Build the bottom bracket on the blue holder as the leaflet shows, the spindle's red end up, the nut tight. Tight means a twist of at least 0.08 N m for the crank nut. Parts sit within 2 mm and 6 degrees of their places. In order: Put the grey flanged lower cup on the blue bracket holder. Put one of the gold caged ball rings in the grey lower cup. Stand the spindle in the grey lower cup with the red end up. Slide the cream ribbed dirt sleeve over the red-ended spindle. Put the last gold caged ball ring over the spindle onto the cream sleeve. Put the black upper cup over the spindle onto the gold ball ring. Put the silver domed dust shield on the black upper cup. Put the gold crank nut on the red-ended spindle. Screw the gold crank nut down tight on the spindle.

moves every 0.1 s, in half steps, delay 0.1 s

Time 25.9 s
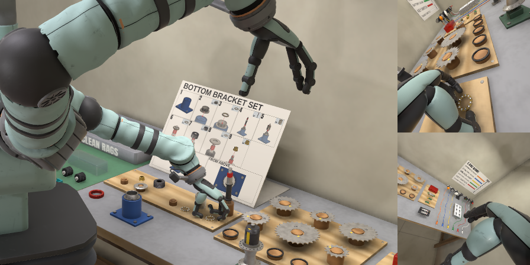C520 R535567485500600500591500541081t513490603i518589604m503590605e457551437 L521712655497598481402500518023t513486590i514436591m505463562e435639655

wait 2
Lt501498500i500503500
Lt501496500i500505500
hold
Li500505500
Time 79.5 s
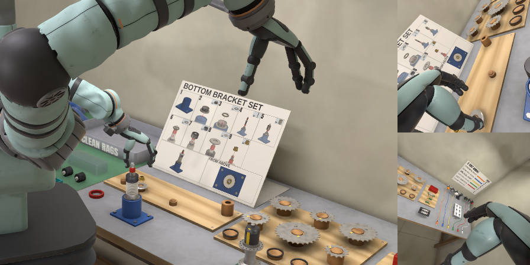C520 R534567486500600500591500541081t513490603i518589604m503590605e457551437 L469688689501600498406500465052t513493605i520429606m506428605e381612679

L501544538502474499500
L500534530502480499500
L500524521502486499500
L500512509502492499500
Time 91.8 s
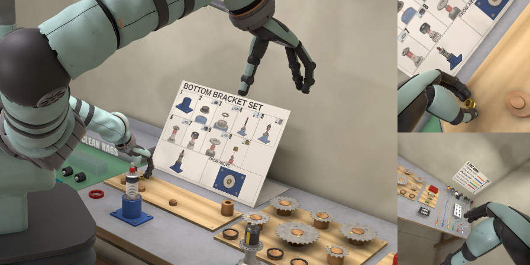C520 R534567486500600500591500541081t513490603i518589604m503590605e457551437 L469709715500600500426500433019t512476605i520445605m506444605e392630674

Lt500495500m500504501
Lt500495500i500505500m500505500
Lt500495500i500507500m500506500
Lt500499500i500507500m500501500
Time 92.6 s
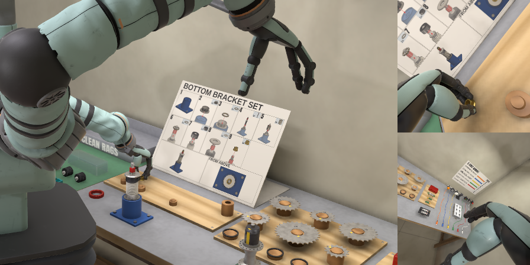C520 R534567486500600500591500541081t513490603i518589604m503590605e457551437 L469709714500600500426500433009t513471605i520451606m505449606e392630674

L498490501
L499476498
L499460494m500505498
L499448485e480466513
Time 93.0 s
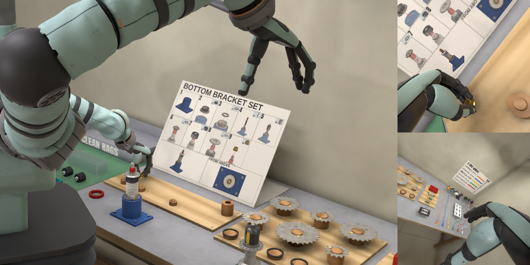C520 R534567486500600500591500541081t513490603i518589604m503590605e457551437 L469704714500600500426500433008t513471605i520451605m506449606e390627675

L499440469499502498500t500492498
L498440446499508498500t500491497i500503499
L497440428500514500500m499506497
L498440417498520501500t501491497
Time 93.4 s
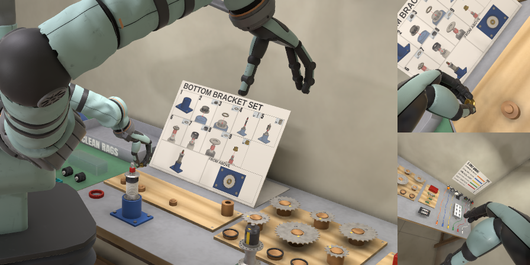C520 R534567486500600500591500541081t513490603i518589604m503590605e457551437 L469693706500600501423501436008t512470605i520451605m506449606e385621677

L497440415498524501500m499507497
L497440415498524501500
L498438414498524501500
L499440416498524501500
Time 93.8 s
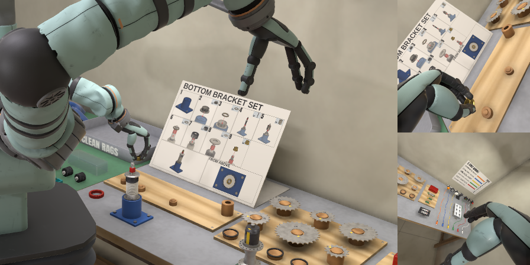C520 R534567486500600500591500541081t513490603i518589604m503590605e457551437 L468678685500600501412501452007t513470604i520451605m505449606e378609679

L498446417498524501500
L497454415497522499500
L498466421497520499500
L498480430498518501500
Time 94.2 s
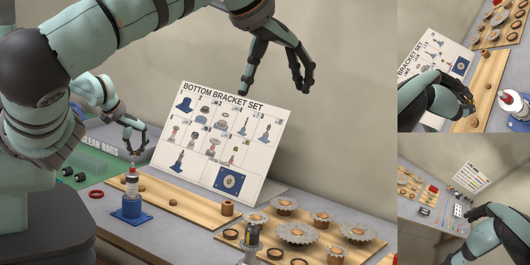C520 R534567486500600500591500541081t513490603i518589604m503590605e457551437 L467670669500600501406501465007t513470604i520451605m505449606e377604679

L499494444498514501500
L498502460498510501500
L500502475
L500500491500502500500
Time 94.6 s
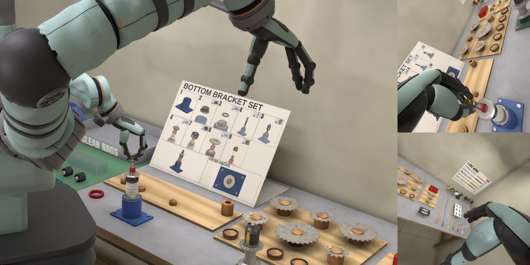C520 R534567486500600500591500541081t513490603i518589604m503590605e457551437 L467669657500600500403500474007t513470604i520451605m505449606e378606679

L499498498499502498500
hold
hold
L499500498509500500500
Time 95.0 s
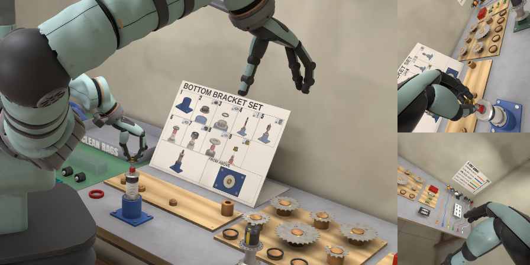C520 R534567486500600500591500541081t513490603i518589604m503590605e457551437 L467669657500600500403500475007t513470604i520451605m505449606e378606679

L498502496517500498500
L498504496
L497504499
L498506501
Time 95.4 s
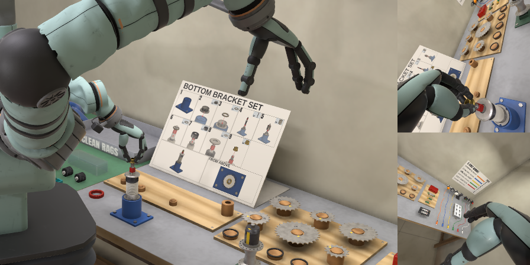C520 R534567486500600500591500541081t513490603i518589604m503590605e457551437 L467670657502600507403503475007t513470604i520451605m505449606e378609679

L500506500
L499506498
L497506499
hold
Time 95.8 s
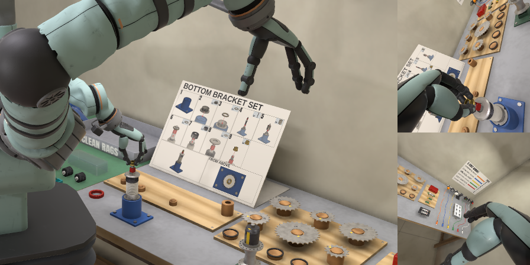C520 R534567486500600500591500541081t513490603i518589604m503590605e457551437 L467672657501600507403503475007t513470604i520451605m505449606e378611679

hold
L501500502492508502500
L502500504486514503500
L500498504489510501500
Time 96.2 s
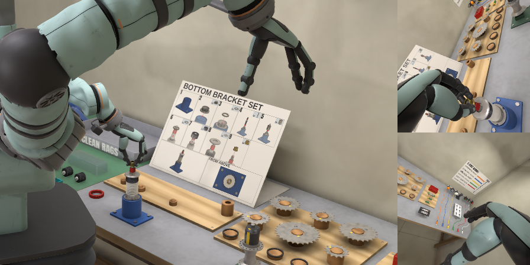C520 R534567485500600500591500541081t513490603i518589604m503590605e457551437 L467672657500600502402501480007t513470604i520451605m505449605e378608679

L499498503496508500500
L499500498498528501500t499491497i499504499
L499500498499552503500
L497500499500568500500e521448509
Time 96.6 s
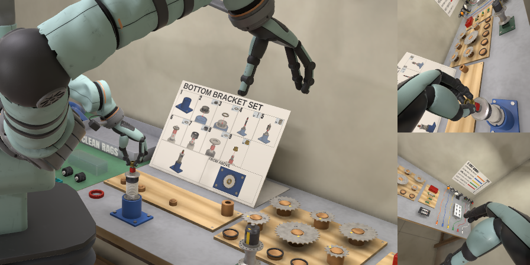C520 R534567485500600500591500541081t513490603i518589604m503590605e457551437 L467672657499600500400499503007t513470605i520452605m505449605e379603680

L498500501500576500500
L498500505500580500500
L499500503498588501500
L500500500498594501500
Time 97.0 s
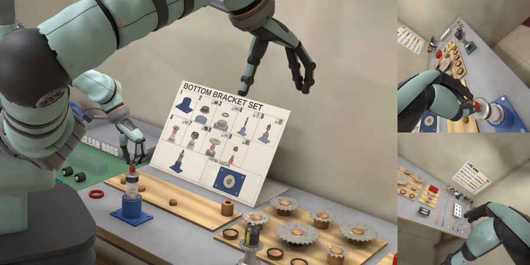C520 R534567485500600500591500541081t513490603i518589604m503590605e457551437 L467672658499600501415499552007t513471605i520452605m505450605e383597681

L499498498497598499500
L499498498497600499500
L500498500498602501500
L499498498501600502500
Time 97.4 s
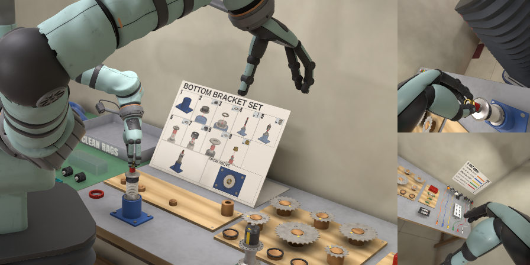C520 R534567486500600500591500541081t513490603i518589604m503590605e457551437 L467672658501600500474500596007t513470605i520452605m505450605e392606682

L501498497501600502500
L499498498501602502500t499492497i499503499m501505498
L499498498503600501500
L499498498503600501500e571492488
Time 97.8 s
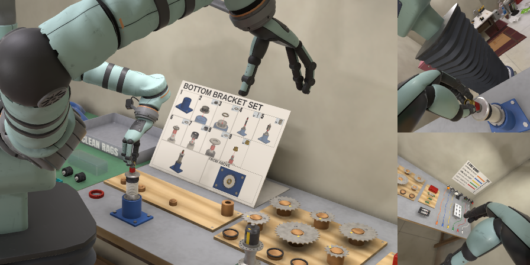C520 R535567486500600500591500541081t513490603i518589604m503590605e457551437 L467672658501600499548500588007t513471604i520452605m505450605e409611680

L497498499503600501500t499489497
L497498499501600502500t499487496i499504498m499506497
L500498500501600502500i499504499e546488488
L500498500502600499500t500488496e535480492
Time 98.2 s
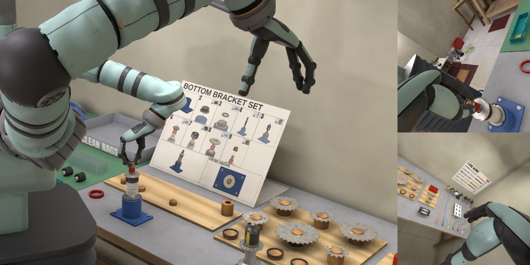C520 R535567486500600500591500541081t513490603i518589604m503590605e457551437 L467672657500600499595500531007t512470604i520452605m505449605e422610677

L499498498502600499500e525478495
L499498498503582501500e517482498
L497498499501540502500t500490497m500506498
L498498501500510500500i499503499
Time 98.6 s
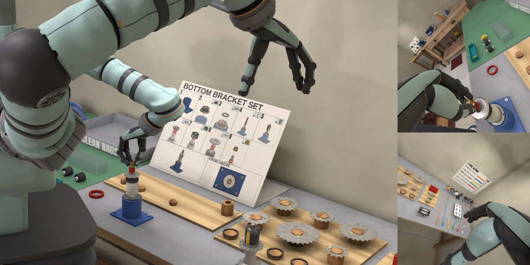C520 R534567485500600500591500541081t513490603i518589604m503590605e457551437 L467672657500600500594500467007t512470604i520452605m505449605e427605676

L498498501t500491497
Lt500492498m500505498
Li500502499
Lt500494498m500504498
L497498499500494500500t500498500i500501500m500501500
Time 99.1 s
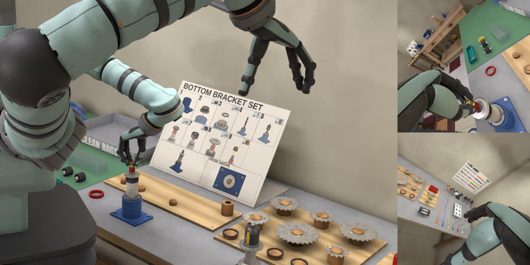C520 R534567486500600500591500541081t513490603i518589604m503590605e457551437 L467672657500600500594500466008t512471605i520452605m505449605e427605676

L497498499500486500500t500501500i499500500m500499500
L497498499500460500500i499499500m500499500
L497498499500430500500t500501500i500498500m500498500
L498498501500410500500t500502500i500497500m500498500
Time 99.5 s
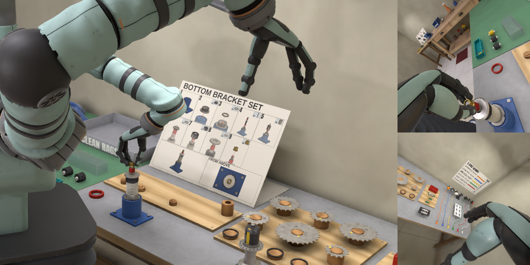C520 R534567485500600500591500541081t513490603i518589604m503590605e457551437 L467672657500600500599500489011t512472605i519451605m505448606e428605676

L496498502499400498500t500505500i500493500m500495500
L496498502499398498500t501505499
L496498500500398500500m500498500
L497496499500398500500
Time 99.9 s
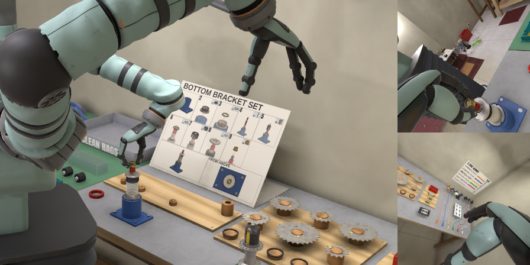C520 R535567486500600500591500541081t513490603i518589604m503590605e457551437 L467673657500600500573500568021t512477604i519444605m505443606e420603679

L497496499499398498500
L497498499499398498500
L498498501499400498500
L497496499499398498500
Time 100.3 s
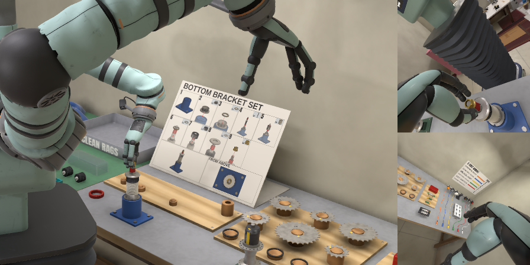C520 R534567486500600500591500541081t513490603i518589604m503590605e457551437 L467673657499600500503500600022t513478604i519444605m505443606e405601682

L497496499499398498500e428466503
L497498499501398497500
L496498497501400497500
L496498497501414497500
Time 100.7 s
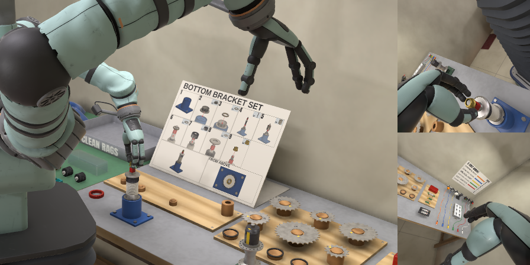C520 R534567486500600500591500541081t513490603i518589604m503590605e457551437 L467673658499600501431499572022t513478604i519444605m505443606e390593682

L496496497501432497500
L498496496499440498500
L498498496499440498500
L500496496499438498500e474524498
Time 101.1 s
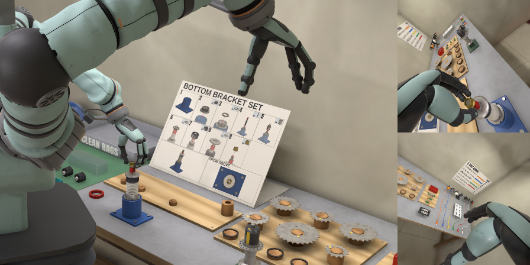C520 R534567486500600500591500541081t513490603i518589604m503590605e457551437 L467673658499600500407499536022t513478604i519444605m505443606e387589682

L501496497500436500500
L498498501500430500500e479552495
L500496500502414499500
L498496501502400499500
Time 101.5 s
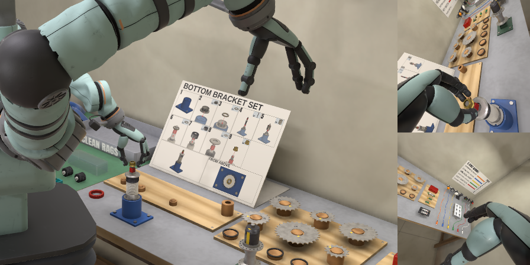C520 R534567486500600500591500541081t513490603i518589604m503590605e457551437 L467673657499600499401498484022t513478604i519444605m505443606e383596681

L500496500502396499500
L500498500503396501500
L500498500503396501500e576578488
L502496499503414501500
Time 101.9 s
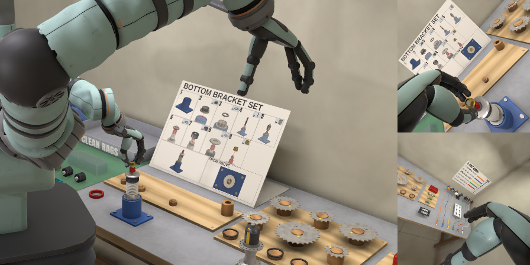C520 R534567486500600500591500541081t513490603i518589604m503590605e457551437 L467673657501600498451499413022t513478604i519444605m505443606e394617679

L502496499504456503500
hold
hold
hold
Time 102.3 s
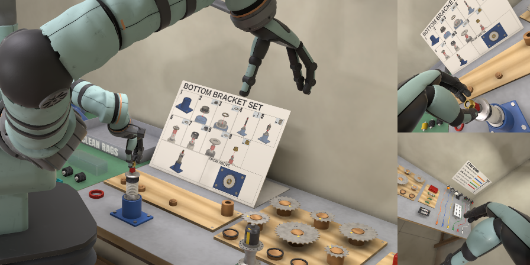C520 R535567486500600500591500541081t513490603i518589604m503590605e457551437 L467672657500600500469500405022t513478604i519444605m505443606e399620678

hold
L497498499
L497500499500498500500
hold
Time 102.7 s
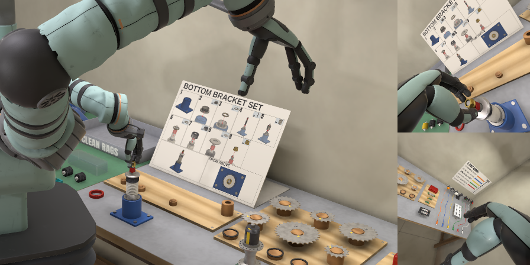C520 R534567486500600500591500541081t513490603i518589604m503590605e457551437 L467673657500600500469500405022t513478604i519444605m505443606e399621678

L498498501500500500500
hold
hold
L497496499500504500500t500497501i501505500m500506500
L497496499500506500500t500496501
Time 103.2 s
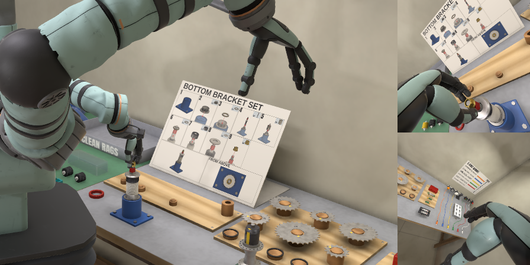C520 R534567486500600500591500541081t513490603i518589604m503590605e457551437 L467673657500600500469500405022t513478604i519444605m505443606e399621678

L497498499500506500500t500496500i500505500m500506499
L498498501500510500500t500494500i500504500m500504500
L498498501500530500500t500496499i499502499m500502499
L497498499500556500500t500492498i499504499m500504499
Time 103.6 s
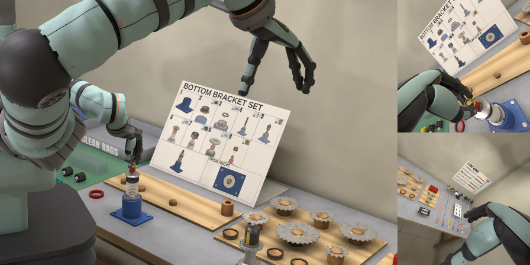C520 R534567486500600500591500541081t513490603i518589604m503590605e457551437 L467673657500600500461500408011t513473605i520449606m505450606e398620678

L497498499500582500500t501488496i499506498m500506497
L497498499499600498500t501488496i499507498
L497498499497608499500t500487496i499508498m500506498
L497498499498608501500
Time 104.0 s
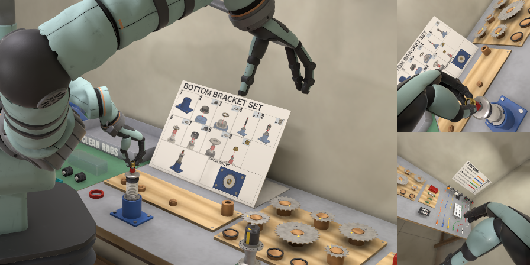C520 R534567485500600500591500541081t513490603i518589604m503590605e457551437 L467673657499600500413499451008t514472604i520450605m505452604e386609681

L497498499499594498500
L497498499496578497500e506444503
L498500501497570499500t499489496i499505498m499504499
L499500503498568501500m500503499
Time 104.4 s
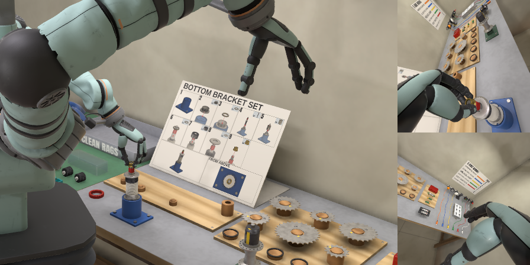C520 R534567486500600500591500541081t513490603i518589604m503590605e457551437 L467673657500600501403499523007t514472604i520451605m505453604e384592682

L499500503498566501500t498490497i499504498
L498498501497568499500t498489496i499505498m500503499
L497498499498580501500t499488496m500504499
L499498498498596501500i498506498e544536505
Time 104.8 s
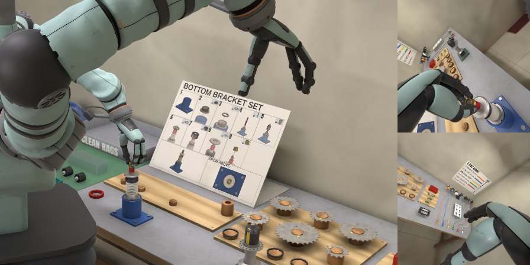C520 R534567485500600500591500541081t513490603i518589604m503590605e457551437 L467673658500600501424499565007t514471604i521451605m505452604e387592682

L499498498498606501500m500505498
L499498498498610501500
L499498498500608500500
L499498498501608502500t499488496
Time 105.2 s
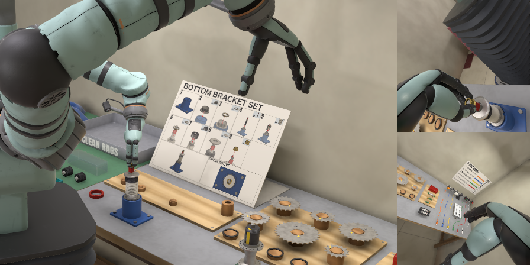C520 R534567486500600500591500541081t513490603i518589604m503590605e457551437 L467673657501600499494501600007t514471604i520451605m505452604e399601683

L499498498504608503500e585512488
L498498501503608501500
L498498501503610501500
L500498500503608501500
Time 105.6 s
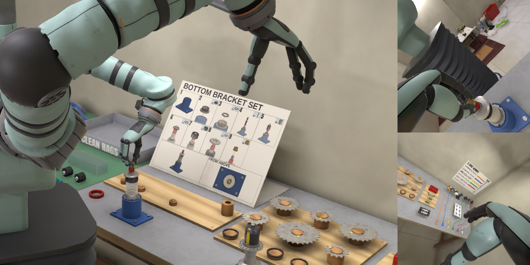C520 R535567486500600500591500541081t513490603i518589604m503590605e457551437 L467673657501600499570500572007t514471604i520451605m505453605e416604680

L500498500503608501500
L498498501504608500500
L498498501504576500500
L498498501503530501500t498488496m500504499
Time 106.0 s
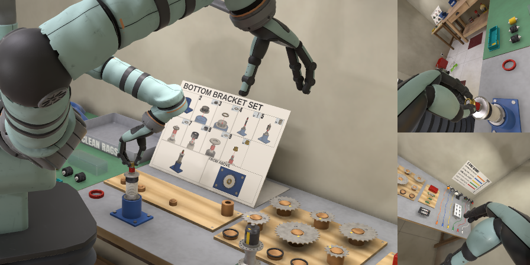C520 R535567485500600500591500541081t513490603i518589604m503590605e457551437 L467673657500600499600500501007t514471604i520451605m505453605e425606677

hold
hold
L498498501
hold
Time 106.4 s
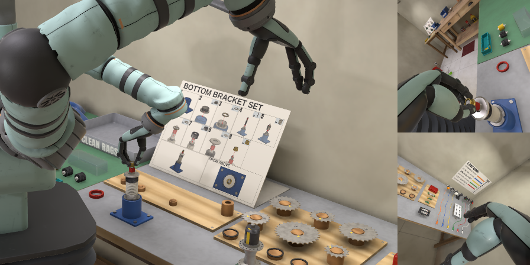C520 R534567485500600500591500541081t513490603i518589604m503590605e457551437 L467673658500600500600500494007t513471604i520451605m505453605e427606676

Lt499493498i500504499m500502499
L497498499500494500500t500498500i500501500m500501500
L497498499500480500500t500501500i500499500m500499500
L498498501502450499500t500501500i499498500m500498500
L496498502502422499500t500502500i499498500m500497500
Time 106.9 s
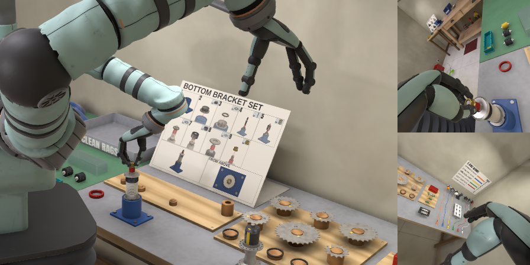C520 R535567485500600500591500541081t513490603i518589604m503590605e457551437 L467673657500600500600500507009t513473605i520450605m505452605e426605677

L496498500500404500500i500498500m500497500
L497498499499396498500t500504499i500496500m500493500
L496498502499394498500t500504499i500496500
L496498500499394498500i500497500
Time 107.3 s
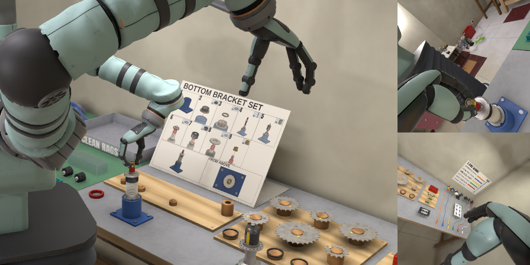C520 R535567486500600500591500541081t513490603i518589604m503590605e457551437 L467673657500600501569500573017t513476604i520446605m505446605e416604680

L497498499499394498500t500501500
L497496499499394498500
L497496499499394498500e420472508
L497498499499394498500
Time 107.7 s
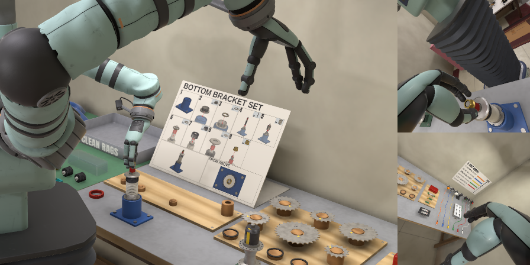C520 R534567486500600500591500541081t513490603i518589604m503590605e457551437 L467673657499600501494499600021t513478604i520444605m505444605e400601682

L497498499499394498500
L497496499499398498500
L497496499499414498500
L497496499501430497500
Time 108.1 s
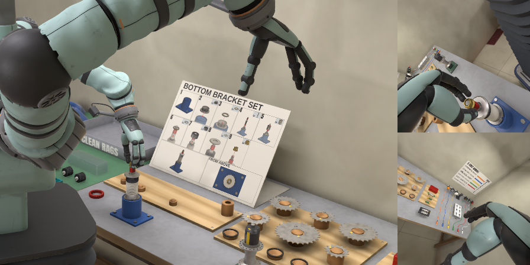C520 R534567486500600500591500541081t513490603i518589604m503590605e457551437 L467673658499600501431498572021t513478604i520444605m505444605e390595682

L499498498501436497500
L499498494499438498500
L497496495499438498500
Re500500500 L499496498499438498500e475536496
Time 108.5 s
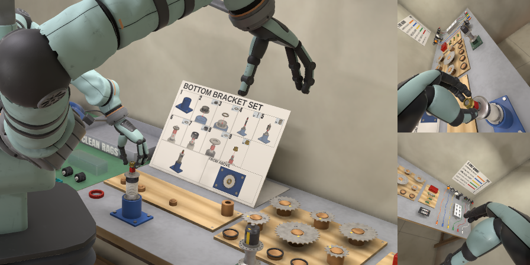C520 R534567486500600500591500541081t513490603i518589604m503590605e457551437 L466673657499600500403499523021t513478604i520444605m505444605e384591682

L500498500500428500500
L499498503502408499500
L501496502504396498500
L501496502502392499500
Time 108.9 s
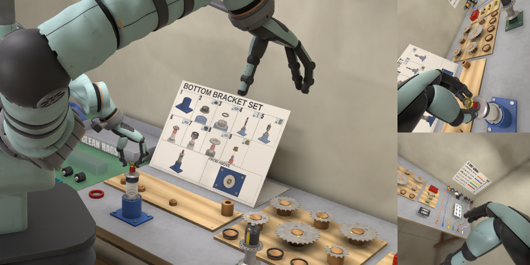C520 R534567486500600500591500541081t513490603i518589604m503590605e457551437 L466673657499600499408499462021t513478604i520444605m505444605e384604681

L501496502502392499500
L500498500503392501500e581582485
L501498497504418503500
L502496499504464503500
